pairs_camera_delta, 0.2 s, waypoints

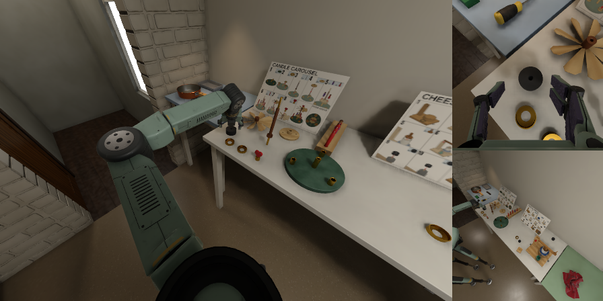R 21 -129 767, -1 23 97, 100 -2 2, 84. Base. Head -6 43. Camera 502, 0 -73 -69

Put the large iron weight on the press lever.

position x=+7 y=+8 z=+27 rotation rx=+0.0 ry=+0.0 rz=+0.0 | base forward=+0 left=+0 turn_left=+0.0
